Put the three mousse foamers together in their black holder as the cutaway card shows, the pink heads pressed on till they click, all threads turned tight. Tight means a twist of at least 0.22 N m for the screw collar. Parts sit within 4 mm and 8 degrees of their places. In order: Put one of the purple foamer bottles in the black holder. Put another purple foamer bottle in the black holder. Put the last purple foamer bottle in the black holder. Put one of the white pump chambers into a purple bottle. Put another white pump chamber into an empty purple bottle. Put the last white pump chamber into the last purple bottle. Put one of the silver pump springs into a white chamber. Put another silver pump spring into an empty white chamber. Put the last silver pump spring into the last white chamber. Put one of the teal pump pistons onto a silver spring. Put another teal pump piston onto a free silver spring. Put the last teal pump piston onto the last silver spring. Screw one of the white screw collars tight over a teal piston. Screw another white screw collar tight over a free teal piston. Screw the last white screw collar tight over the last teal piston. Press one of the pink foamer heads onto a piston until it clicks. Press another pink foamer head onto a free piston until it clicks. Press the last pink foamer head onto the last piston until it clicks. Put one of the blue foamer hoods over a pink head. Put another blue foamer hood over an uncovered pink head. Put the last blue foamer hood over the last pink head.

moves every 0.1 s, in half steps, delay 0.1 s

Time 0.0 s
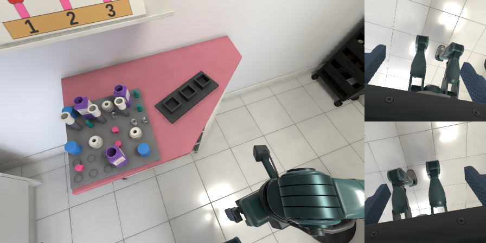C564 R539618254499600499592501540110e614574248 L469598220501600500592499539110e438557155

hold
R500496500 L500496500
R500484500e500484500 L500484500e500484500
R500470500e500468500 L500470500e500468500
R500456500e500456500 L500456500e500456500
R500448500e498454499 L500446500e502454501
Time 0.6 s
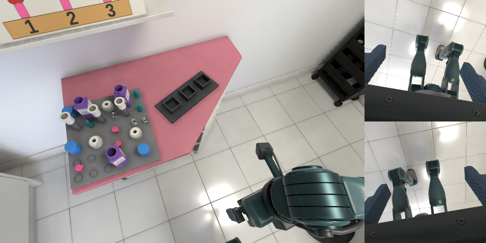C564 R539613254499600499592501540110e614570248 L470593220501600500592499539110e438554155

R500446500e498454499 L500446500e502454501
R500454500e500456500 L500456500e500456500
R500456500e500456500 L500456500e500456500
R500456500e500456500 L500456500e500456500
R500456500e500456500 L500456500e500456500
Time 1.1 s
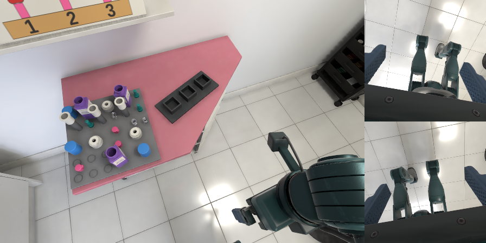C564 R539600254499600499592501540110e613558248 L469580220501600500592499539110e438542155

R500458500e500456500 L500458500e500456500
R500458500e500456500 L500458500e500456500
R500462500e500458500 L500462500e498458499
R500470500e502462501 L500472500e496460499
R500486500 L500486500
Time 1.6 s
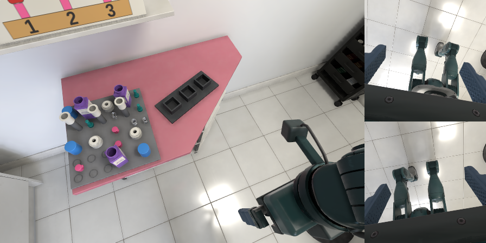C564 R539589254499600499592501540110e613547248 L470569220501600500592499539110e438530155

hold
hold
hold
hold
hold
L502500501
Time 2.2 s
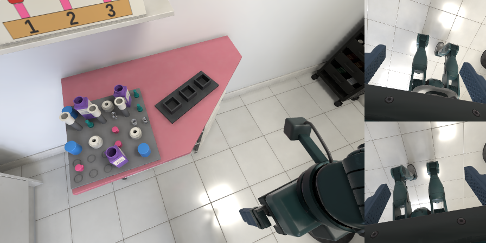C564 R539588254499600499592501540110e614544248 L470568220501600500592499539110e438528155

L506500502501498496500
L515502504503494490500
L524504509504492485500
L534506512503488480500
L544504515504484473500
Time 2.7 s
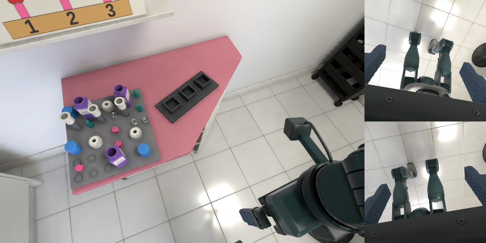C564 R539588254499600499592501540110e614544248 L473569222508600502590492543110e437528155

L553502517505480465500
L562498519504476460500e487512500
L568490521502472456500e487512500
L571480523500468449500e484516500
L572470525495462442500
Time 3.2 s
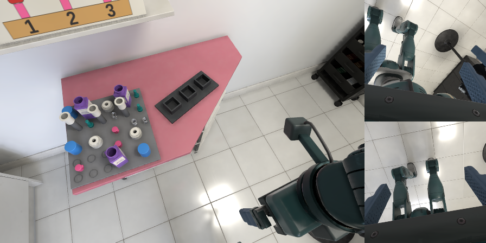C564 R539588254499600499592501540110e614544248 L489568226540591510571462560110e434531156

L573460527488458434500
L570446531482454429500
L562434534476452424500
L548422539470448419500
L532414543462448413500
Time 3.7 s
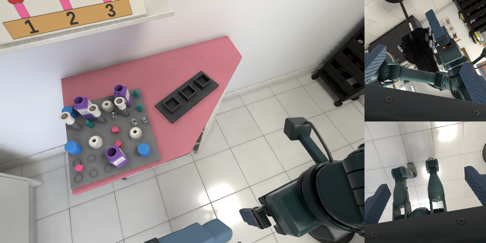C564 R539588254499600499592501540110e614544248 L506555234580556524511448585110e429537157

L511408550453448409500
L488410560444448404500
L463416565439448400500
L441430568433452398500
L419446569430454395500
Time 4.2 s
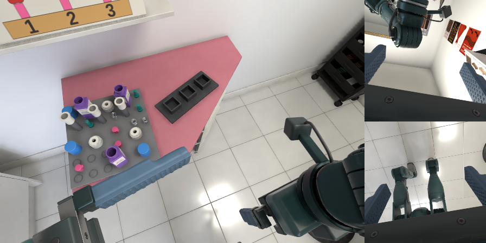C564 R539588254499600499592501540110e614544248 L504532248586501552449513585110e423545156

L404464569427456393500
L398484564428458391500
L395504557430460395500
L398526544432462397500
L407542530433462401500e489522494
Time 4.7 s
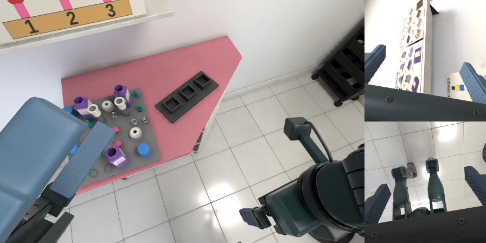C564 R539588254499600499592501540110e614544248 L479527265547481587482594530110e419554154

L414562518434462404500
L424574506434460406500
L436592490436460410500e494518495
L449602474437460416500e492520494
L458608459434460422500e494518495
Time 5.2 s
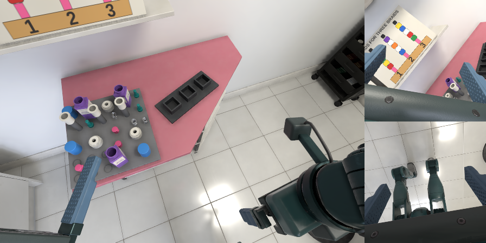C564 R539588254499600499592501540110e614544248 L459546266509515598562577482110e416559153

L472606445435458430500e494514495
L484604431437458437500e495514496
L491598418438458443500e495512493
L497588411439460451500e495512493
L501576406440462460500e497510495
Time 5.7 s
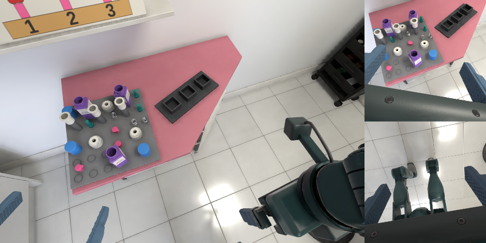C564 R539588254499600499592501540110e614544248 L454573249500564577598516487110e415563151

L503566403444464468500e498510496
L503554403446466475500e497510498
L503544403448470482500e497508498
L503532410454474487500e498508499
L501524416458476492500e498508499
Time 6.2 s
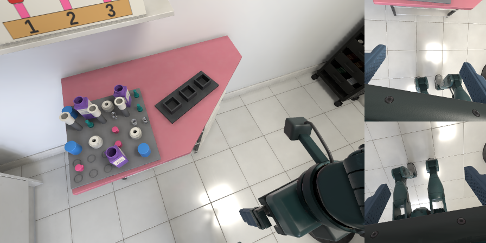C564 R539588254499600499592501540110e614544248 L455588224501592538598492516110e414566149

L500518423461478494500e498506499
L498512432467482497500e500504500
L496506441473486499500e500504497
L496504451477488500500e500504500
L497502462482490501500
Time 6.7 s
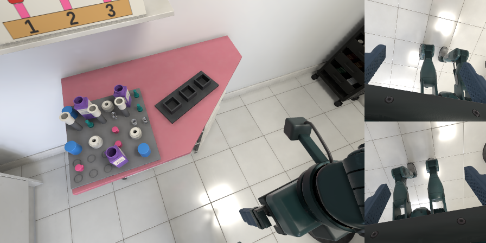C564 R539588254499600499592501540110e614544248 L454591206501600510594496535110e413568148

L497502472486494502500
L498500480489496501500
hold
hold
L500500500
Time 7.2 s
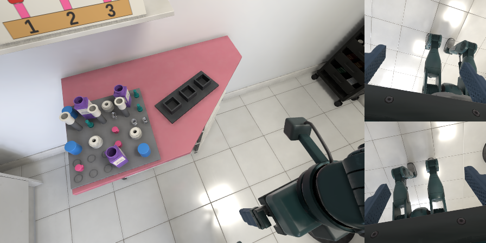C564 R539588254499600499592501540110e614544248 L454591200500600500592500540110e413568147

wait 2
B502499499
B508497495
B518494489
B529490482
B539486476
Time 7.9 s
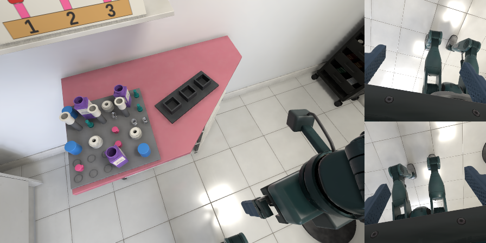C564 R541588259499600500593501538110e615544250 L455591207500600500593500538110e413568153

B547482470
B553479466
B558477463
B563476460
B565475458
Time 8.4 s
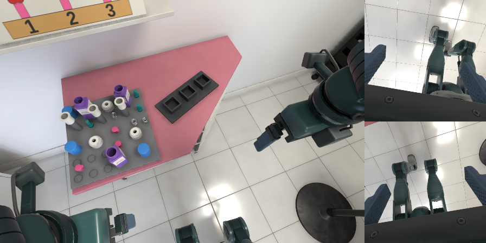C564 R553588287499600500596501527110e625544269 L462591246500600500596500526110e413568194

B565475458
B564475459
B561476461
B556478464
B551480468
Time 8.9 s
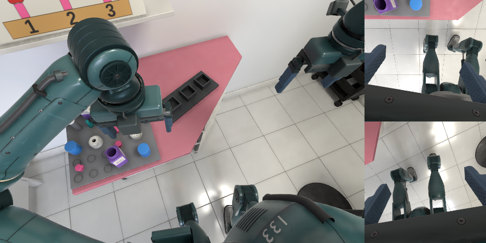C564 R573588321499600499599501512110e642544292 L477592293500600500599500512110e421568249

B544483472
B535487477
B525491484
B515495490
hold
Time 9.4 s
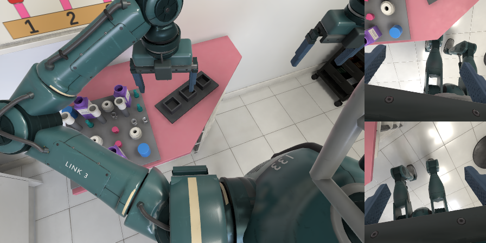C564 R587588338499600500600501504110e654544305 L489591319500600500600500504110e431568283

hold
hold
hold
hold
L476518488500494500500e483504466
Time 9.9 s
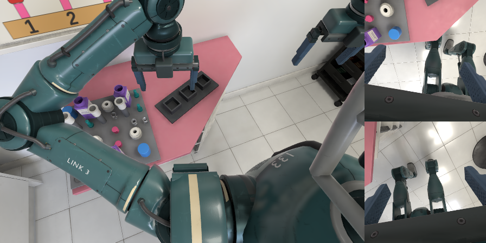C564 R588588338499600500600501503110e655544305 L489591319500600500600500503110e432568285

L452538474500486500460e467518435
L432552466500480500460e459532414
L426558464500476500460e462544406
L423560462500472500461
L423562459500470500500
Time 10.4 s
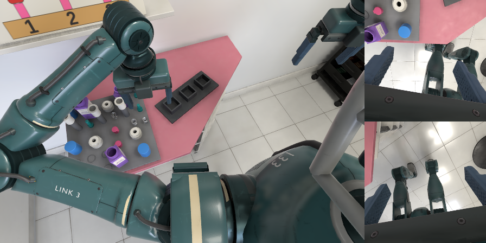C564 R588588338499600500600501503110e655544305 L473604311500600500598500521080e423577264

L423560462500472500500
L423562462500472500500
L423560462500472500500
L423562459500472500500
L424562460500472500500
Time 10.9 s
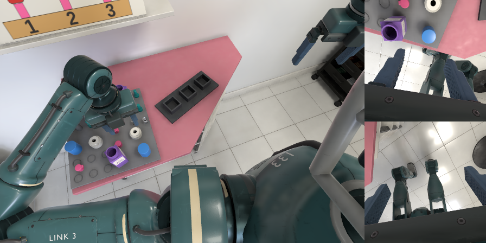C564 R588588338499600500600501503110e655544305 L455619302501600500590500543059e422585241

L428562463500474503500e522520418
L440558470500478503500
L456554478500484500500
L474538487500490500500
L490518497
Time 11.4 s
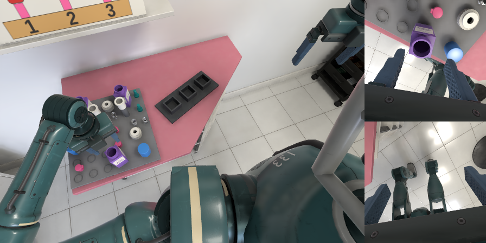C564 R588588338499600500600501503110e655544306 L440634293501600500580500560059e427589222

L500506500
hold
hold
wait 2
L502522497
L503546493
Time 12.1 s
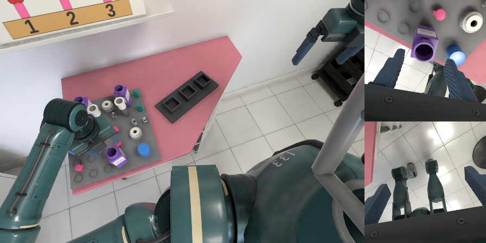C564 R588588338499600500600501503110e655544306 L439635293500600500580500560059e427589221

L502566494e503502493
L500574497e501504498
L500572500
L500558500
L501536498
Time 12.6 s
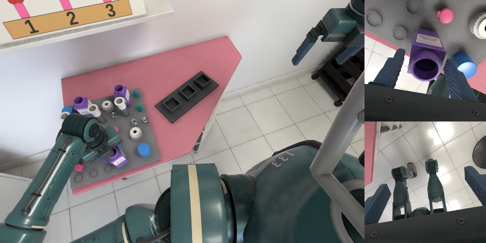C564 R588588338499600500600501503110e655544305 L440653292500600500580500560059e427588220

L500518500
L500506500
L500502500499500502500
hold
L500500500500500500481
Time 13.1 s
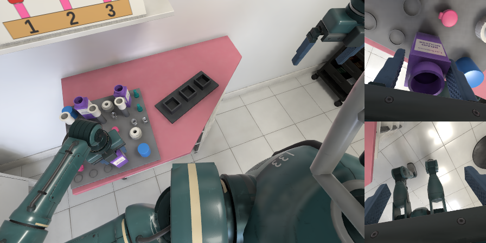C564 R588588338499600500600501503110e655544305 L440656292500600500580500560059e427588221

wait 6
L500500500500500500490
hold
hold
hold
hold
L503476502
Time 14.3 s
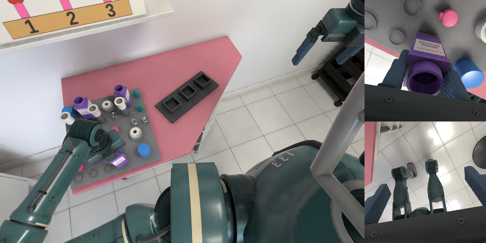C564 R588588338499600500600501503110e655544305 L440656292500600500580500561046e427588221

L507452508
L521434525
L539432544500498500500
L554442561
L563456571500498500500
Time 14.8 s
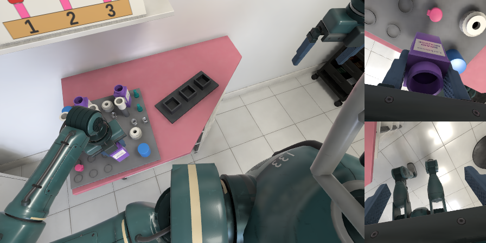C564 R588588338499600500600501503110e655544305 L445643299500600500579500561045e424587230

L570466576498498499500
L571472577500496500500
L568478578
L570484579500498500500
L572490580500498500500
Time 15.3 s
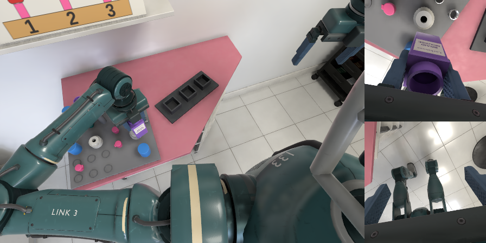C564 R588588338499600500600501503110e655544305 L461636316499600500578501563045e421583254

L573496579e528480612
L573502579501498498500e534480604
L570506579e544484602
L572508580503498500500e549486596
L572510580502496501500
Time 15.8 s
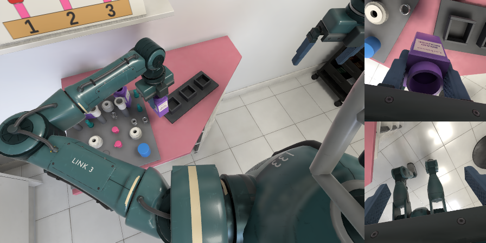C564 R588588338499600500600501503110e655544305 L480635337500600499577500564045e429578284

L570510579
L570510579
L572510580503498500500
L572510580
L572510580503498500500
